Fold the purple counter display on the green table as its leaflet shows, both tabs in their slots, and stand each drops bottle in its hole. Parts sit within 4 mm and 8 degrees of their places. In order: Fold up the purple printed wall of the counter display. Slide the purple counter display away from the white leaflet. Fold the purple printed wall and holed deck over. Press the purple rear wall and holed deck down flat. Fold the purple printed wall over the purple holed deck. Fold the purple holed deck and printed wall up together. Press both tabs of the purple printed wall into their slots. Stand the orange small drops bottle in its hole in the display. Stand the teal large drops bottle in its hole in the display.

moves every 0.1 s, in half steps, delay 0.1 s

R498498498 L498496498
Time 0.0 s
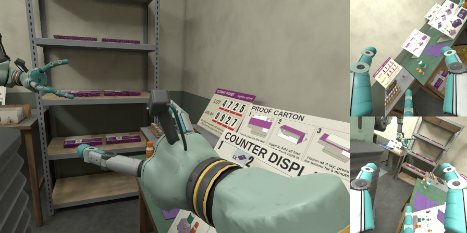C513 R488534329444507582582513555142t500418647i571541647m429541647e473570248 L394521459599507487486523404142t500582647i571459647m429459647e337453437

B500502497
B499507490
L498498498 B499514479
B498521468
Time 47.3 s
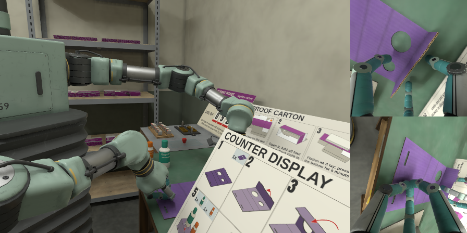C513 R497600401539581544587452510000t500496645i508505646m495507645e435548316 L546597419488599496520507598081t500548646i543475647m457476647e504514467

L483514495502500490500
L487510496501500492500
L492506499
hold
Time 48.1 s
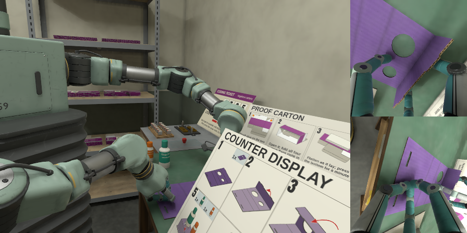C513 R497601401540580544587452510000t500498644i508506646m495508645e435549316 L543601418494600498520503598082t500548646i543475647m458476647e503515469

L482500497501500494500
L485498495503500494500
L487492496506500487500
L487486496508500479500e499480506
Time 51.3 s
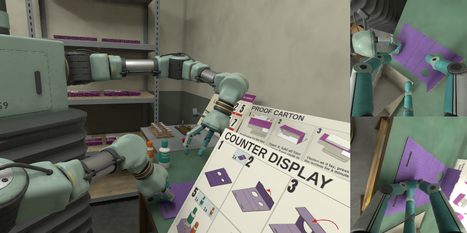C513 R497601401540580544587452510000t500498644i508506646m495508645e435549316 L524571412460591487516521596082t500549646i543475647m458475646e502503473

L577508526498510491500
L565506522494524489500
L548504517486546487500
L533502510481566484500
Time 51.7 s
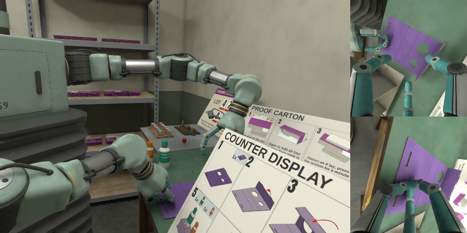C513 R497601401540580544587452510000t500498644i508506646m495508645e435549316 L538573417463592488525522594082t500549646i543475647m458475646e504503467

L523500508473582483500
L517498507471592480500
L515498507471592480500
L513498504473586483500
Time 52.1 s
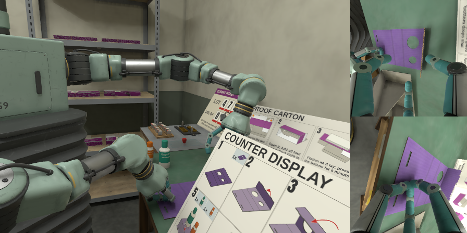C513 R497601401540580544587452510000t500498644i508506646m495508645e435549316 L542573418467594490568531566082t500549646i543475647m458475646e505503464

L509498504478566488500
L506498503485544491500
L500498500493522495500
L498498500496510497500
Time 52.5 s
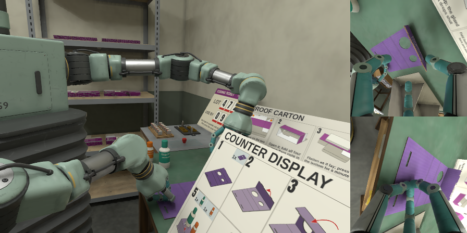C513 R497601401540580544587452510000t500498644i508506646m495508645e435549316 L545574419471595490590531531082t500549646i543475647m458475646e505503464

hold
hold
hold
L496500499502488498500
L496506499507476497500
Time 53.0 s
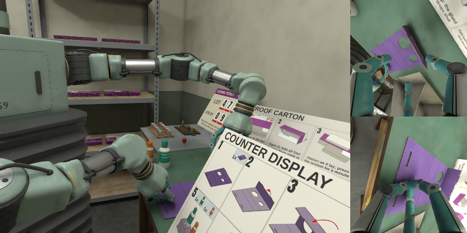C513 R497601401540580544587451510000t500498644i508506646m495508645e435549316 L545574419471595490590531529082t500549646i543475647m458475646e505503464

L496516501511452494500
L498524502518434491500e495508517
L498530502521420488500e494508521
L498532500523414486500
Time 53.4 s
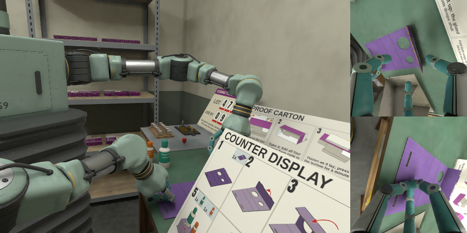C513 R497601401540580544587452510000t500498644i508506646m495508645e435549316 L545576419476597490582526552082t500549646i543475647m458475646e504504468

L498534500523410486500
L498536500521412488500
L498544500518424489500
L498552498514442492500
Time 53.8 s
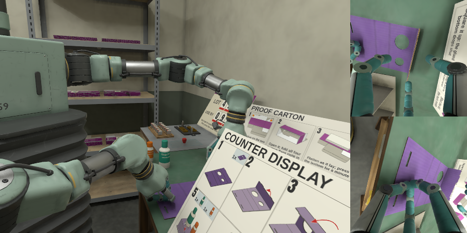C513 R497601401540580544587452510000t500498644i508506646m495508645e435549316 L545584420490599495540509591082t500549646i543475647m458475646e503506471

L496562497509466496500
L496568497505484497500
L490564498
L486552497
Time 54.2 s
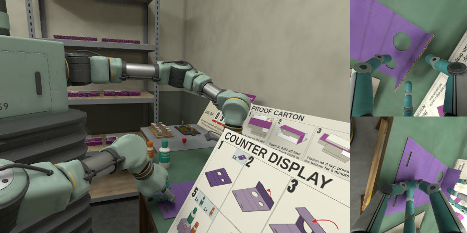C513 R497601401540580544587452510000t500498644i508506646m495508645e435549316 L545595419493600498520503598082t500549646i543475647m458475646e504512468

R498506500 L485532495
R498508500 L487516496498500500500
R498510500 L485504495
R498512498 L485498495
